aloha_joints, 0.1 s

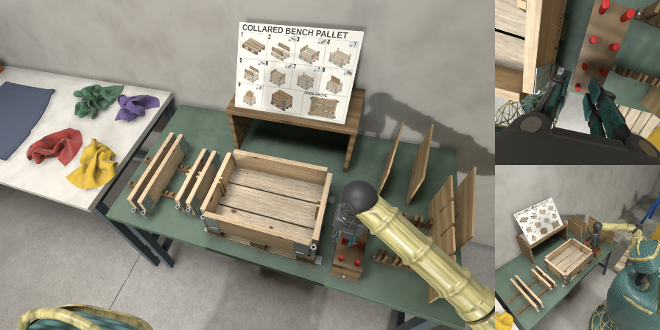R joints 170 92 29 133 -78 -105 63, 461 -448 181, 1 1 -100, -33 -94 -1, 33. Torso joints 458. Base. Camera 87 -257 1062, 60 9 -79, 1 -99 -11
[2.965, 1.604, 0.508, 2.319, -1.367, -1.824, 1.103, 0.29, 0.458, 0.000, 0.000, 0.000]

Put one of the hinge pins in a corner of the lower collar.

[2.786, 1.656, 0.672, 2.352, -1.400, -1.849, 1.100, 0.29, 0.459, 0.000, 0.000, 0.000]
